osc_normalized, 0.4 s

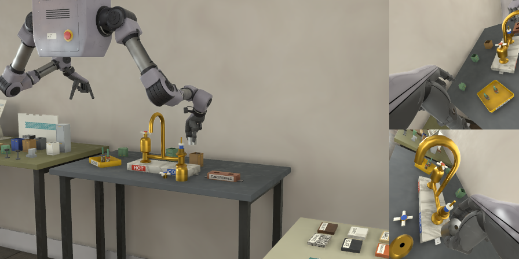R 395 -365 185, 0 0 -100, 67 75 0, 34, tips 15 22 124, 23 70 125, 5 71 125, -12 42 56, -27 39 52. L 414 304 358, 0 0 -100, -85 53 0, 71, tips 15 12 123, 26 -105 125, 5 -44 74, -11 -40 66, -27 -38 59. Base. Camera -1670 -1419 561, 88 44 -14, 45 -89 0

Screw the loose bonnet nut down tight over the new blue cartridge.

[0.204, 0.239, 0.184, 0.000, 0.000, 0.000, 0.60, 0.000, 0.000, 0.000, 0.000, 0.000, 0.000, 0.000, 0.000, 0.000, 0.000, 0.000, 0.000, 0.000, 0.000, 0.000, 0.000, 0.000, 0.000, 0.000, 0.000, 0.000, -0.49, 0.000, 0.000, 0.000, 0.000, 0.000, 0.000, 0.000, 0.000, 0.000, 0.000, 0.000, 0.000, 0.000, 0.000, 0.000, 0.000, 0.000, 0.000]
